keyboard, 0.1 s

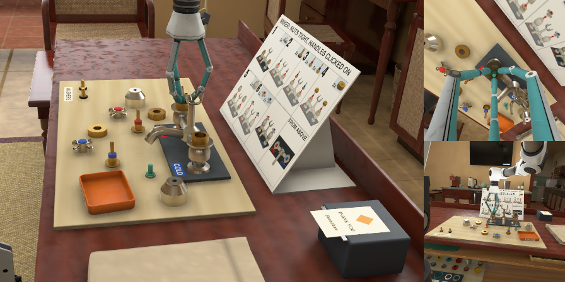R -38 515 1231, 0 100 0, 49 0 -87, 21, tips 0 -17 199, 14 8 199, -14 8 199. Base. Camera 626, 3 45 89, 100 -6 0

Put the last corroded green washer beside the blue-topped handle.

> x8 thumb 0 2 0 index -2 -1 0 middle 2 -1 0
